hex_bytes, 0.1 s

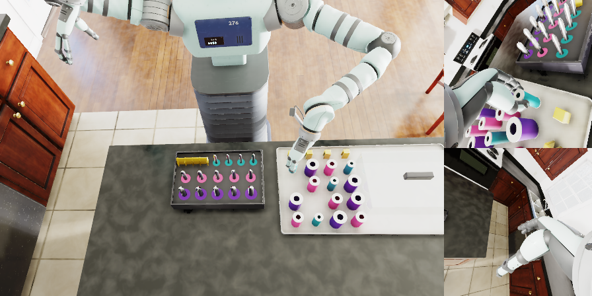R -427 580 633, 0 100 0, -58 0 -82, 81, tips 13 -10 103, 18 89 104, 3 90 105. L 143 959 454, 0 100 0, 52 0 85, 20, tips 13 -24 104, 18 -56 105, 3 -56 105. Base. Camera 1046, -8 88 47, 100 10 0

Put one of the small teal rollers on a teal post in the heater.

80080080080080080000080080080080080080080080080080D7FB6E5800800800F038008008008008008007FF80E800800800800
